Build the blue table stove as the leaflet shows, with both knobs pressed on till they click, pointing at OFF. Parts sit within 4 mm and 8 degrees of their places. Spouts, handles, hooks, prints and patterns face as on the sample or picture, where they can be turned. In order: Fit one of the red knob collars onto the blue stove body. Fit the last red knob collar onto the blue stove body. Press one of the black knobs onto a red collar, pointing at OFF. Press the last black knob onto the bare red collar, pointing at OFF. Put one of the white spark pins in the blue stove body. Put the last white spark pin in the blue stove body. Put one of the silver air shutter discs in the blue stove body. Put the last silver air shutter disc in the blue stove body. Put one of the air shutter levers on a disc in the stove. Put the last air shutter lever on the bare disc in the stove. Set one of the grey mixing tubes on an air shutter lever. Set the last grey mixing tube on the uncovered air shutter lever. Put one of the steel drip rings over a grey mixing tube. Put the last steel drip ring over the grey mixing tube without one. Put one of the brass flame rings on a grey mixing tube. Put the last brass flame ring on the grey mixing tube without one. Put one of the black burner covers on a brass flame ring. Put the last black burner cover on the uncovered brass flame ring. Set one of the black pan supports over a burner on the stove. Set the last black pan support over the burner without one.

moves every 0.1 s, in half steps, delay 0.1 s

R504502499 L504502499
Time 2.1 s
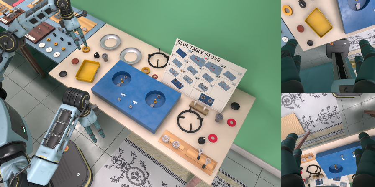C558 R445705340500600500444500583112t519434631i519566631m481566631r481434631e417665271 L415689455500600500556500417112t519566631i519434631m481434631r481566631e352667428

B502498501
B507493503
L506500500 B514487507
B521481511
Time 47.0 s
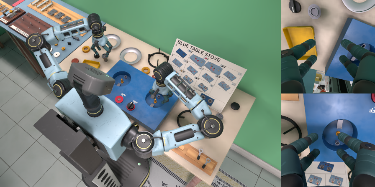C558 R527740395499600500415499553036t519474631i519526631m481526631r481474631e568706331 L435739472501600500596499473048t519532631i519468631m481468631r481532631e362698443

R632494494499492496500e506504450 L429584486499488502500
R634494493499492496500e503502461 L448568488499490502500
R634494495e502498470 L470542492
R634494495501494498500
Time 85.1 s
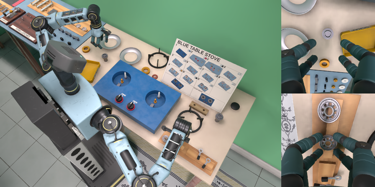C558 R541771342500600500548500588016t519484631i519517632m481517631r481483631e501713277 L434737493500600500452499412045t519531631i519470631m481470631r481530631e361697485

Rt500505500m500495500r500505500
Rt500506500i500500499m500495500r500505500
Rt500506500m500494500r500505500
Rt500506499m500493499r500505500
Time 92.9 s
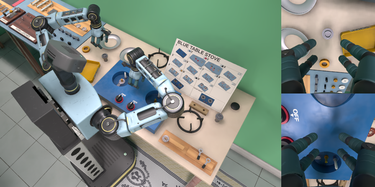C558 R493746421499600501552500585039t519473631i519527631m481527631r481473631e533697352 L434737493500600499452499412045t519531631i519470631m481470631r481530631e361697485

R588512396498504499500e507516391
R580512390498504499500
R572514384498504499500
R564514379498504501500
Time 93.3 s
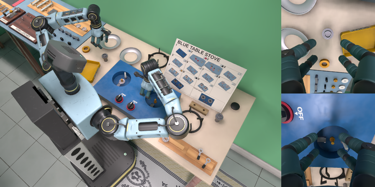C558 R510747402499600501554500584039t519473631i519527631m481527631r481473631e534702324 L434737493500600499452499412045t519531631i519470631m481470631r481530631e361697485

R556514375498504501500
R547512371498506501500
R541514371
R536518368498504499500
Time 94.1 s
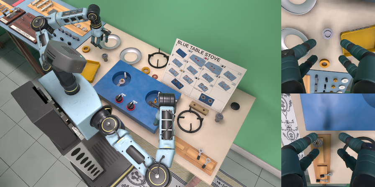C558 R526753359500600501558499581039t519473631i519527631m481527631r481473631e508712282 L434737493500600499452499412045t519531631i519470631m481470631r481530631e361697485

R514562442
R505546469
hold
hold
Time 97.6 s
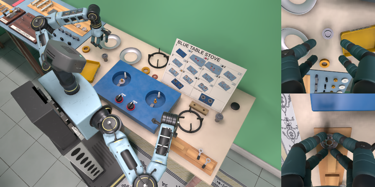C558 R528771350500600499559501581009t520491631i519516631m481512632r481492630e501713277 L434737493500600500452499412045t519531631i519470631m481470631r481530631e361697485

R498430515
R492418536
R487424567501498502500
R481438589501496502500
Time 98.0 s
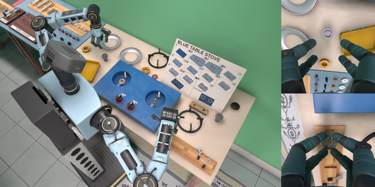C558 R527758354500600500559500581009t520491631i519516631m481512632r481492630e507712281 L434737493500600500452500412045t519531631i519470631m481470631r481530631e361697485

R479454604501494502500
R475462612502494499500
R476468614502492499500
R474474616e580462628
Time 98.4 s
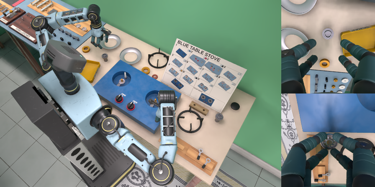C558 R524751370500600499557501582009t520491631i519516631m481512632r481492630e520709293 L434737493500600500452499412045t519531631i519470631m481470631r481530631e361697485

R473482619502492501500
R472494617502494501500
R475516612502494501500
R477538599502494499500
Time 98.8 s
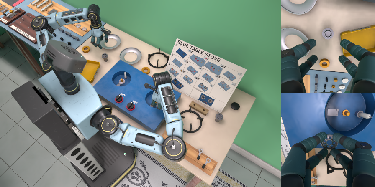C558 R519747393499600499553501585009t520491631i519516631m481512632r481492630e533703319 L434737493500600500452500412045t519531631i519470631m481470631r481530631e361697485

R483554570
R489558541504496499500
R496542516
hold
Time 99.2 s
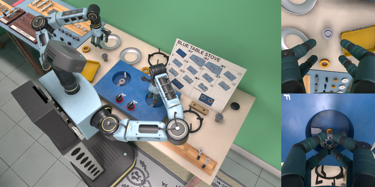C558 R516755405500600499551501586009t520491631i519516631m481512632r481492630e535704329 L434737493500600500452499412045t519531631i519470631m481470631r481530631e361697485

hold
hold
hold
R500510494
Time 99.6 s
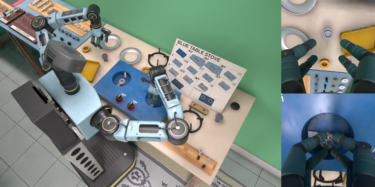C558 R516756405500600500550500586009t520491631i519516631m481512632r481492630e535705329 L434737493500600500452499412045t519531631i519470631m481470631r481530631e361697485

R500516492
R500520492
R498522494
R499522496
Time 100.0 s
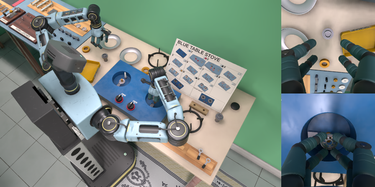C558 R516759405500600500550500586009t520491631i519516631m481512632r481492630e535706328 L434737493500600500452499412045t519531631i519470631m481470631r481530631e361697485

R499522496
R499526498
R499526498e502500520
R499522498e502500520
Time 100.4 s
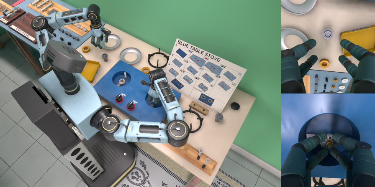C558 R516763404500600500550500586009t520491631i519516631m481512631r481492630e536707328 L434737493500600500452499412045t519531631i519470631m481470631r481530631e361697485

R499518498500500500500e502496520
R499514498
hold
hold
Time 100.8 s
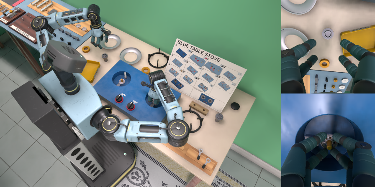C558 R516765404500600500550500586009t520491631i519516631m481512631r481492630e536707329 L434737493500600500452499412045t519531631i519470631m481470631r481530631e361697485

hold
R499502498t499510496m500485494r500511495
R499504498t499504497i500493497m500492496r500504497
Rt499492500i500503500m500505499r500491500
R499500498t499483500i500510501m500514500r500482501
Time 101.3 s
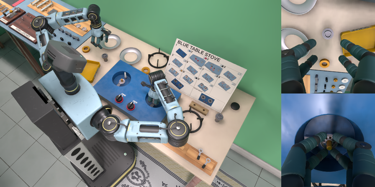C558 R516766405500600500550500586010t520490631i519516631m481512631r481492630e536707329 L434737493500600500452499412045t519531631i519470631m481470631r481530631e361697485

R499476498t499482500i500512501m500517500r500480501
R501448498t499488500r500486501
R501416498i500505500m500506500
R505400490500498500500t499499500r500498500
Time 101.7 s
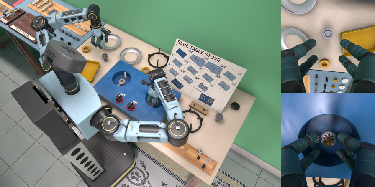C558 R516760405500600500550500586037t519473631i519526631m481527631r481474631e535706328 L434737493500600500452499412045t519531631i519470631m481470631r481530631e361697485

R526416461500488500500
R550448429500474500500
R567482403500460500500
R574500392498448501500
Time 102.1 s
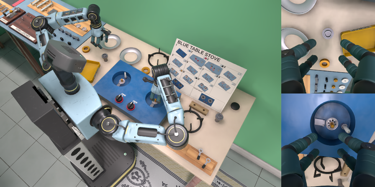C558 R522746396500600501539499592038t518473631i519527631m481527631r481473631e533703318 L434737493500600499452499412045t519531631i519470631m481470631r481530631e361697485

R577510389498438501500
R578514391498432501500
R578516391498428499500
R578518391499424498500
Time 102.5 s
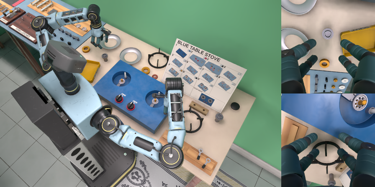C558 R536748377499600501501499600038t518473631i519527631m481527631r481473631e526708301 L434737493500600499452499412045t519531631i519470631m481470631r481530631e361697485

R577518389499422498500
R577520389499420498500
R577520389498422499500
R576522392498424499500
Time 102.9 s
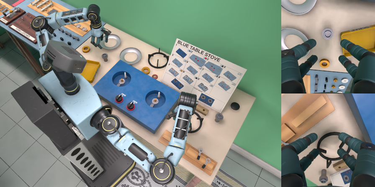C558 R547750361499600501461499592039t518473631i519527631m481527631r481473631e519710292 L434737493500600499452499412045t519531631i519470631m481470631r481530631e361697485

R576524392498426499500
R576528392499430498500e474512476 Le491506498
R575534394499434498500
R570540400499442498500
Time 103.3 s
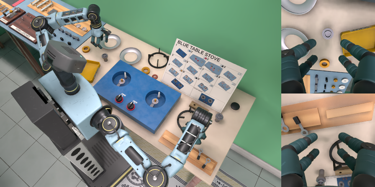C558 R562755341499600501423499564039t518473631i519527631m481527631r481473631e511712284 L434737493500600499452499412045t519531631i519470631m481470631r481530631e361697485

R557548418498456499500
R540548440498470499500
R523536466498482499500
hold
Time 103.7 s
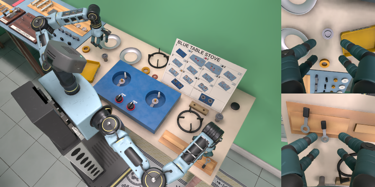C558 R570762330499600500411499546039t518473631i519527631m481527631r481473631e510712283 L434737493500600500452499412045t519531631i519470631m481470631r481530631e361697485

R504508493499498498500
hold
hold
hold
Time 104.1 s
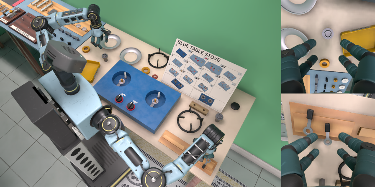C558 R570762329500600500411500545039t518473631i519527631m481527631r481473631e510712283 L434737493500600500452499412045t519531631i519470631m481470631r481530631e361697485

hold
R501504498
R502504499
hold
hold
R499504498
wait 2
R501514498t500505500i500495500m500495500r500505500
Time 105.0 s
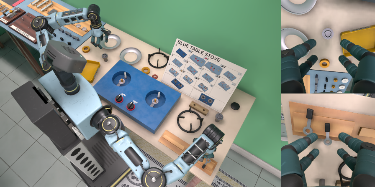C558 R570763330500600500411500545039t518473631i519527631m481527631r481473631e510712283 L434737493500600500452499412045t519531631i519470631m481470631r481530631e361697485

R503526495500498500500
R503538495i500495500m500495500r500505500
R501544498t500505500i500495500m500495500r500505500
R501536498t500505500i500495500m500495500r500505500
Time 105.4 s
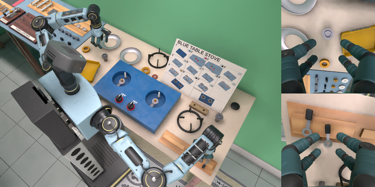C558 R571767329500600500410500544029t518477631i519523631m481523631r481478631e510712283 L434737493500600500452499412045t519531631i519470631m481470631r481530631e361697485

R499526498t500505500i500495500m500495500r500505500
R499514498t500505500i500495500m500495500r500505500
R499508498t500505500i500495500m500495500r500505500
R501504498t500505500i500495500m500495500r500505500
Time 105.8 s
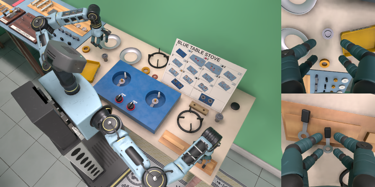C558 R570771330500600500410500544017t518483631i519517631m481517631r481483631e510712283 L434737493500600500452499412045t519531631i519470631m481470631r481530631e361697485

Rt500505500i500495500m500495500r500505500
Rt500505500i500495500m500495500r500505500
Rt501500500i500499500m500495500r500505500
Rm500495500r500505500
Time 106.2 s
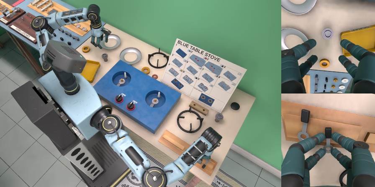C558 R570771329500600500410500544009t518488631i519513632m481512631r481488631e510712283 L434737493500600500452499412045t519531631i519470631m481470631r481530631e361697485

Rt500499500m500495500r500505500
Rt500504499i500494498m500496498r500504498
Rt500508498i500489496m500491496r500509496
Rt500510496i500485494m500487493r500514493
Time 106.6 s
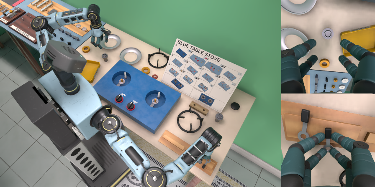C558 R570771330500600500410500544010t519487631i519513631m481511632r481489632e510712283 L434737493500600500452499412045t519531631i519470631m481470631r481530631e361697485

Rm500486493
Rr500514493
R499500498
R495480504
R488458514
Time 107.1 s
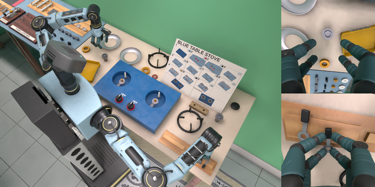C558 R570770330500600500410500544007t519489631i519512631m481511631r481490631e510712283 L434737493500600500452499412045t519531631i519470631m481470631r481530631e361697485

R470442538500502500500
R451440561500504500500
R436448580500506500500
R429458590501506502500
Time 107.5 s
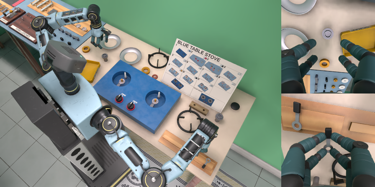C558 R563760339501600499411501546007t519489631i519512631m481511631r481490631e510711284 L434737493500600500452499412045t519531631i519470631m481470631r481530631e361697485

R424466596502508501500
R423472598502508501500
R421478599502508501500
R419482599501508502500
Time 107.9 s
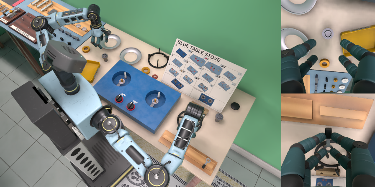C558 R550754356501600500413501550007t519489631i519512631m481511631r481490631e515710288 L434737493500600500452499412045t519531631i519470631m481470631r481530631e361697485

R419484599501508502500
R419486599501508502500
R419486599503506503500e558478583 Le491504497
R417488600503506503500
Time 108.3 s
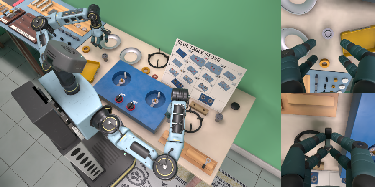C558 R538751372501600499416501554007t519489631i519512631m481511631r481490631e522709295 L434737493500600500452500412045t519531631i519470631m481470631r481530631e361697485

R419492599502506501500
R419498599501508502500
R421510599
R425522591501506502500e536480621
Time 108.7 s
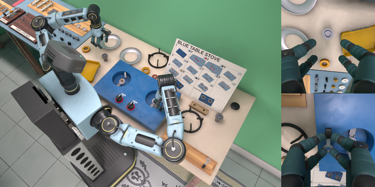C558 R522749391501600499418501557007t519489631i519512631m481511631r481490631e532705315 L434737493500600500452500412045t519531631i519470631m481470631r481530631e361697485

R440538570502504501500
R459546546
R478538523502502501500
hold
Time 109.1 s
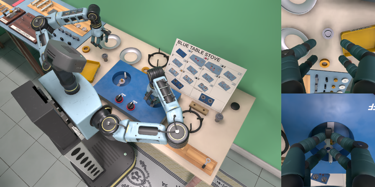C558 R514756402500600499419501559007t519489631i519512631m481511631r481490631e535704326 L434737493500600500452500412045t519531631i519470631m481470631r481530631e361697485

hold
hold
hold
R501506496501496502500
R502512493501494502500i500485493
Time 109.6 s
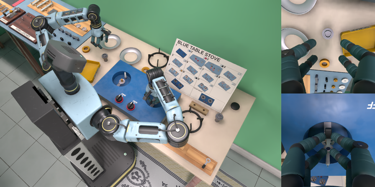C558 R513757402500600500419500559007t519489631i519512631m481511631r481490631e535705326 L434737493500600500452499412045t519531631i519470631m481470631r481530631e361697485

R502520493
R500526494
R499528496
R499530496
